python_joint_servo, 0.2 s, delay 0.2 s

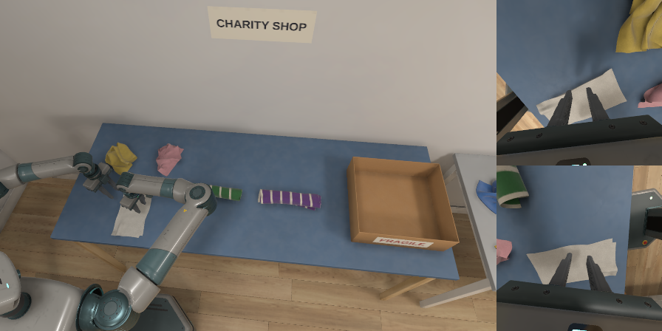R joints 89 29 -100 111 84 -73 10, 552 -64 915, 3 13 -99, -95 30 1, 37. L joints 86 29 -94 96 89 -78 -40, 614 90 914, -3 -12 -99, 95 -30 1, 36. Torso joints 728. Base. Camera -2 -655 2245, 53 7 -85, 10 -100 -2
right.servo_j([1.557, 0.508, -1.748, 1.931, 1.473, -1.273, 0.167])
right.gripper.move(0.037)
left.servo_j([1.495, 0.504, -1.648, 1.683, 1.558, -1.365, -0.699])
left.gripper.move(0.036)
torso.move(0.728)
base.move(0.000, 0.000, 0.000)

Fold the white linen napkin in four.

right.servo_j([1.529, 0.500, -1.736, 1.814, 1.521, -1.231, -0.209])
left.servo_j([1.473, 0.496, -1.654, 1.766, 1.513, -1.307, -0.347])
torso.move(0.733)
